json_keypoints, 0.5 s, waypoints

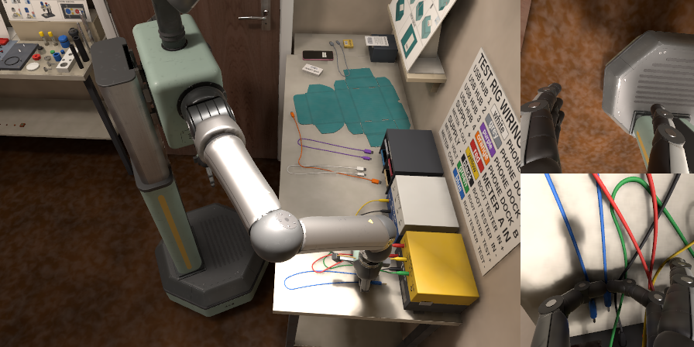R 379 -579 820, 10 8 -99, 44 89 12, 0, tips 0 -10 128, 23 91 138, 0 7 131, -23 91 138. L 97 254 470, 0 0 -100, 0 -100 0, 126, tips 0 76 145, 23 -74 147, 0 -74 147, -23 -74 147. Base. Camera -42 -901 1891, 21 58 -79, 93 -36 -2
{"right": {"points": [367.2, -588.4, 939.5, 374.5, -587.5, 819.3, 383.4, -569.7, 821.6], "thumb": [0.0, -10.0, 127.9], "index": [23.0, 91.2, 138.2], "middle": [0.0, 6.6, 130.8], "ring": [-23.0, 91.1, 138.0]}, "left": {"points": [97.6, 253.8, 590.4, 97.3, 181.2, 470.1, 97.1, 327.3, 470.7], "thumb": [0.0, 75.7, 144.9], "index": [23.0, -74.0, 146.5], "middle": [0.0, -74.0, 146.5], "ring": [-23.0, -74.0, 146.5]}, "base": [0.0, 0.0, 0.000]}

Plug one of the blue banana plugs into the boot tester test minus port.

{"right": {"points": [366.9, -587.9, 946.9, 374.1, -586.8, 826.7, 383.0, -569.0, 829.1], "thumb": [0.0, -6.2, 126.6], "index": [23.0, 81.2, 143.7], "middle": [0.0, -2.4, 125.8], "ring": [-23.0, 78.6, 144.9]}, "left": {"points": [97.7, 253.7, 590.4, 97.4, 181.2, 470.1, 97.2, 327.3, 470.7]}}
